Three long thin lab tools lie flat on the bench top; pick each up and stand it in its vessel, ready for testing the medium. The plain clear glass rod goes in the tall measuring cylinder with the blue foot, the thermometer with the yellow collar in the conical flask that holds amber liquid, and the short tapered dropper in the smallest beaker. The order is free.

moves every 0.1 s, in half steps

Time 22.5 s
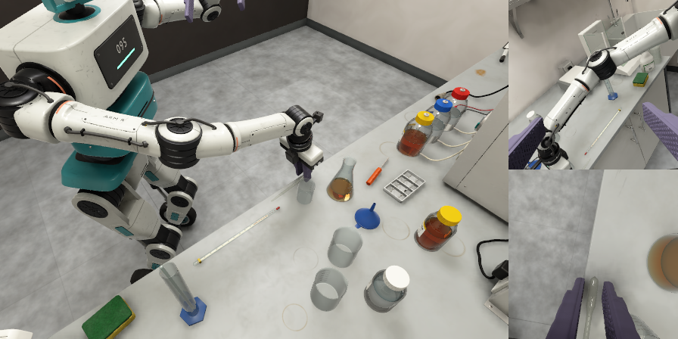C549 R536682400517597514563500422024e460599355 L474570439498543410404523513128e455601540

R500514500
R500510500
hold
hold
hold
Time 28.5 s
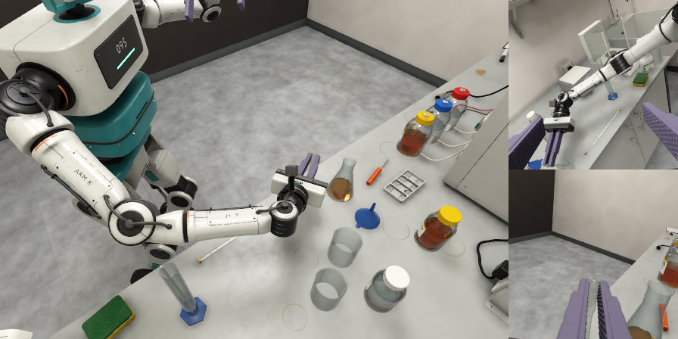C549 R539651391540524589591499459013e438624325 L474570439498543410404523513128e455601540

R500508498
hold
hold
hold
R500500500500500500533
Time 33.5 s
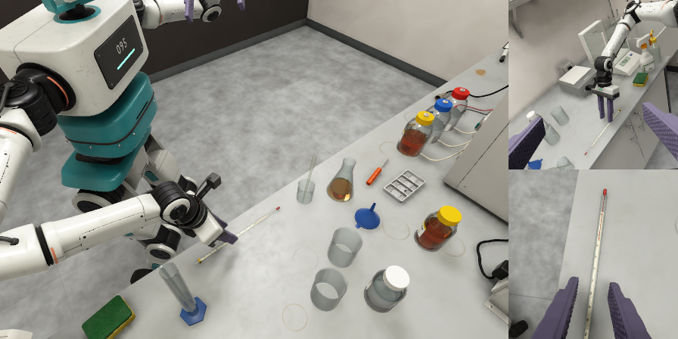C549 R479675345532592524559500419040e398590289 L474570439498543410404523513128e455601540

R505514505500500500492
R510524508
R512530510500500500496
R510530508
R507526505
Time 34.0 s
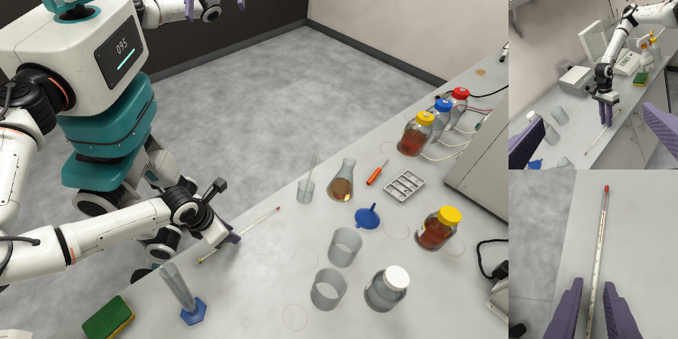C549 R481682348532592524559500419028e402592290 L474570439498543410404523513128e455601540

R504518501
R502510502
R500504500
hold
R500500500
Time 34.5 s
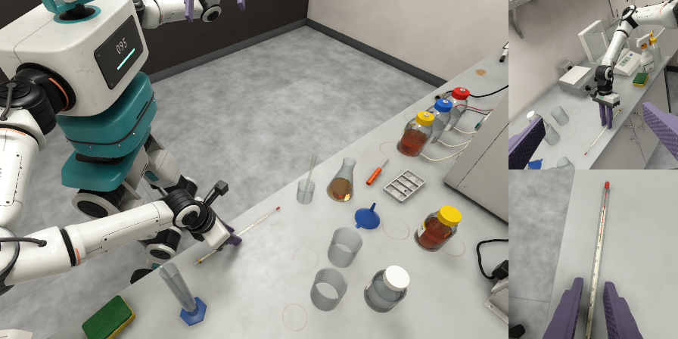C549 R482684348532592524559500419028e404593291 L474570439498543410404523513128e455601540

hold
R500500500500500500488
hold
hold
hold
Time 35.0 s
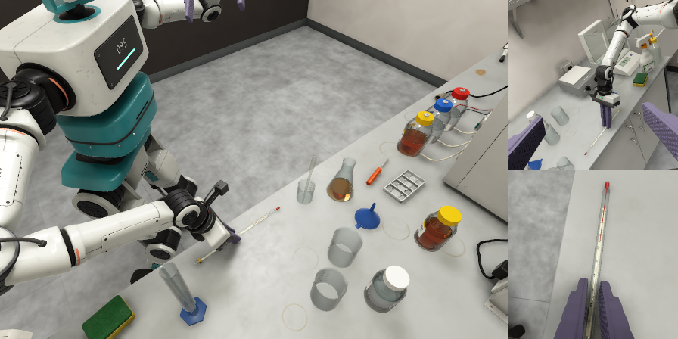C549 R482684348532592524559500419016e404593291 L474570439498543410404523513128e455601540

R500500500500500500493
hold
hold
hold
R504492499498498498497
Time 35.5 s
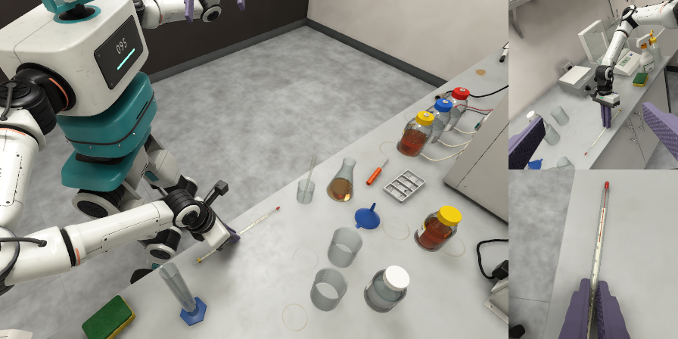C549 R482684348532592524559500420010e404593291 L474570439498543410404523513128e455601540

R505484497497494496500
R511470494493490495500
R517456492489488494500
R525440491484484493500
R530430488480480492500
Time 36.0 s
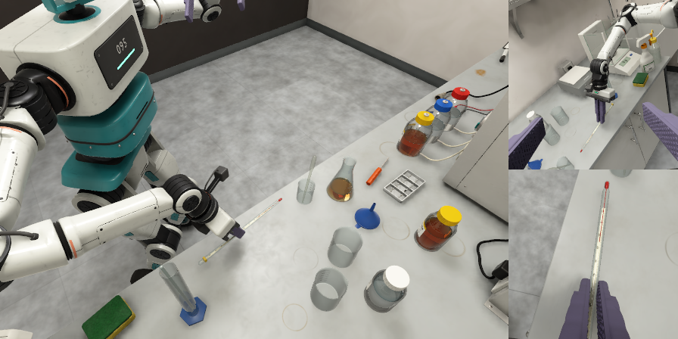C549 R486672345535592518568488428010e404590291 L474570439498543410404523513128e455601540

R534426487476476493500
R536426488472476494500e532472508
R539430490472478494500e539470512
R540434494473478496500
R540440496471476496500
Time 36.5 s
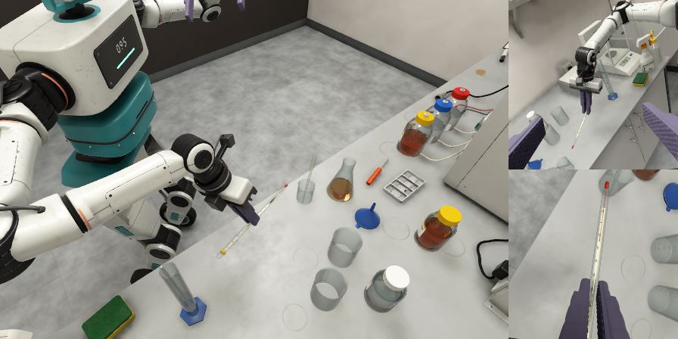C549 R495654343537593504580470448010e412584293 L474570439498543410403523513128e455601540

R540442498471476496500
R541444502473478496500
R542448504473478496500
R542450505471476496500
R542452507471476496500
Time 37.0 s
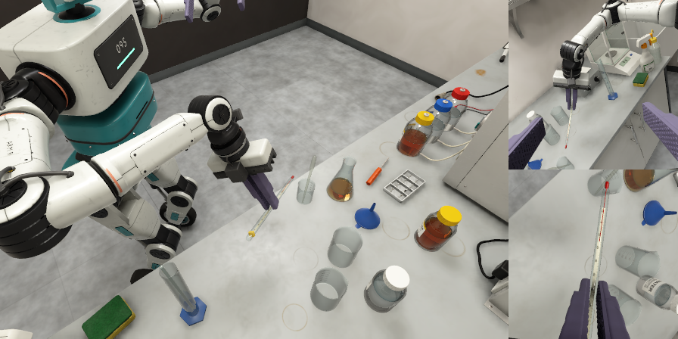C549 R507639343542590488587457477010e425577299 L474570439498543410404523513128e455601540

R543454509473476496500
R541456512473476496500e535466531
R542458516473476496500e533468532
R544458517473476496500
R545460519473476496500
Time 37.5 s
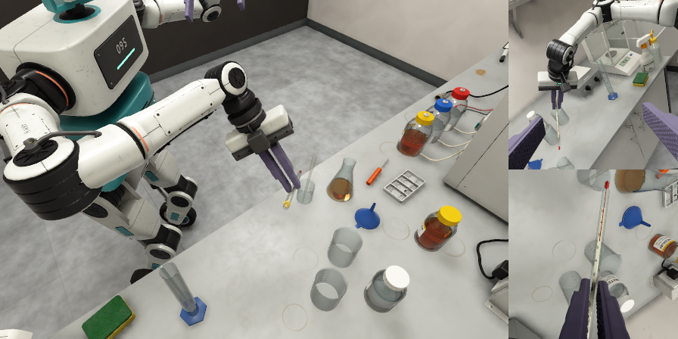C549 R520626348550583474587452513010e435569308 L474570439498543410404523513128e455601540

R545460521473476496500
R546462523473476496500
R544464525473476498500
R547464529473476496500
R547466531473476496500
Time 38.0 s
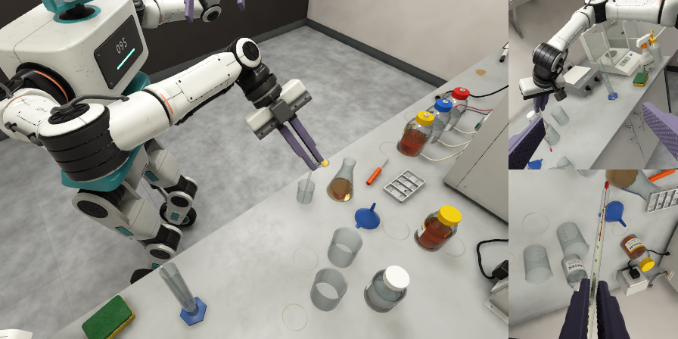C549 R533616355559573466578457545010e443564319 L474570439498543410404523513128e455601540

R548468533473474498500
R549468537475474497500
R549470539474474495500
R549472541474474495500
R550474545475474497500
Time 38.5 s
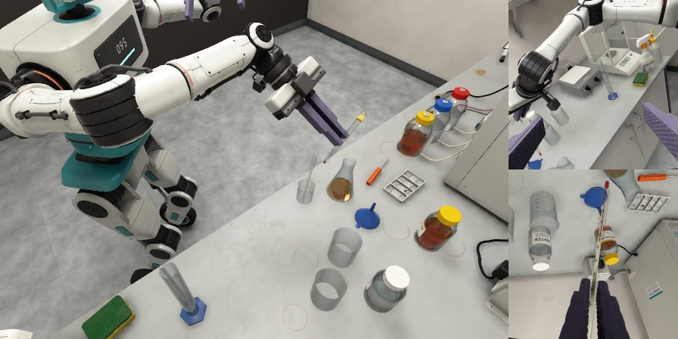C549 R546608365570563465563470572010e450560331 L474570439498543410404523513128e455601540

R553476548473474498500
R553478550473474499500
R553482550475476499500
R551488547477480499500
R546492544477482499500
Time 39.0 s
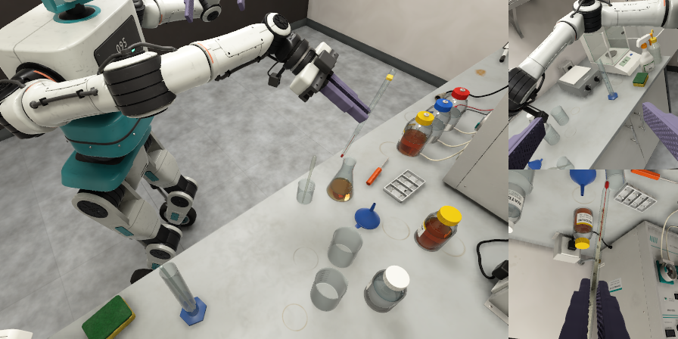C549 R561603378577554467545490588010e456560346 L474570439498543410404523513128e455601540

R538494537482486500500
R530496528486492501500
R520498518490494500500
R510500510494496499500
R505500503
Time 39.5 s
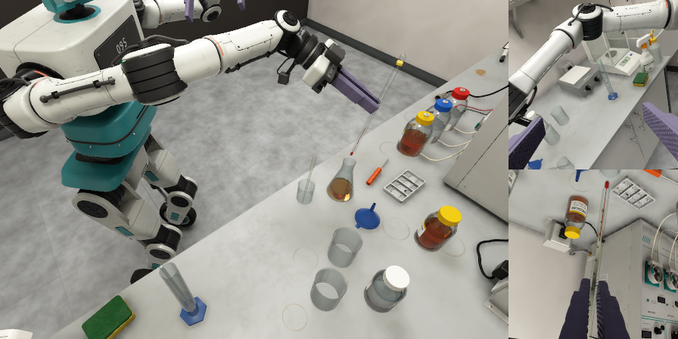C549 R567602384579551466540500592010e458562356 L474570439498543410404523513128e455601540

hold
hold
R500500500
hold
R500506500
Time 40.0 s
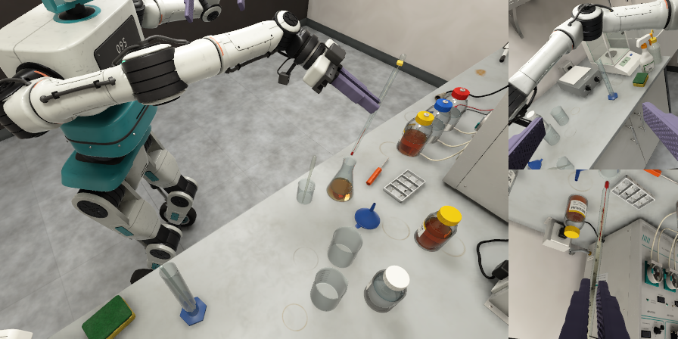C549 R567602384579551466539500592010e458562356 L474570439498543410404523513128e455601540

R500512500
R502520500502502498500
R502526500504504497500
R500530502504502499500
R500530500
